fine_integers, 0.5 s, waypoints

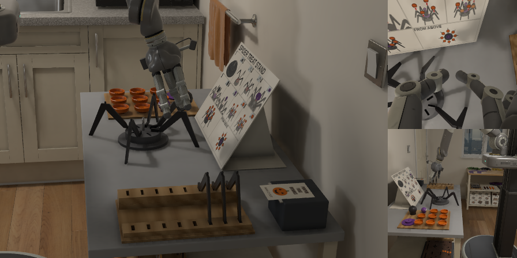R 606 -113 173, 37 -12 -92, -24 -97 3, 12, tips 0 -19 176, 30 124 157, 0 17 178, -30 120 161. Base. Camera 263 -1825 781, 20 91 -37, 98 -21 3
60612,-11266,17341,29803,-3597,5962,1180,0,-1854,17574,3034,12427,15710,0,1656,17794,-3034,12029,16089,0,0,0

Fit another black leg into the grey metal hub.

60032,-28176,17438,26442,-12213,5208,1260,0,-1886,17588,3034,12401,15738,0,1596,17792,-3034,12444,15687,18,-2,-2
